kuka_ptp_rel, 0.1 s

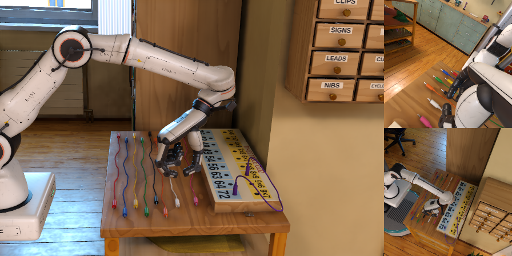R joints -1 33 76 -67 134 123, 576 -88 853, 5 -20 -98, -97 -22 -1, 3, tips 24 49 155, 25 85 157, 9 62 105, -14 57 94, -30 55 84. Torso joints 332. Base. Camera 454 -1249 1438, 12 93 -35, 99 -11 5

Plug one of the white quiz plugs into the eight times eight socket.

PTP_REL {A1 0.03, A2 0.29, A3 1.29, A4 1.84, A5 -2.43, A6 2.38}
GRIP(3.3)
